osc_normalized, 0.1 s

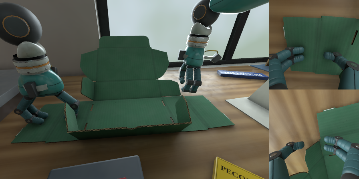R 571 -242 29, 0 6 -100, -98 21 1, 47, tips 0 -33 129, 12 32 131, -12 32 130. L 482 174 2, 1 1 -100, -1 -100 -1, 47, tips 0 32 129, 12 -32 131, -12 -32 130. Base. Head -7 29. Camera 197 -12 246, 86 -11 -49, -13 -99 0

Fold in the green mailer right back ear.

[0.013, 0.090, -0.034, 0.000, 0.000, 0.000, 0.25, 0.000, 0.000, 0.000, 0.000, 0.000, 0.000, 0.000, 0.000, 0.000, 0.000, 0.000, 0.000, 0.000, 0.000, 0.000, 0.21, 0.000, 0.000, 0.000, 0.000, 0.000, 0.000, 0.000, 0.000, 0.000, 0.000, 0.000, 0.000, 0.000, 0.000]
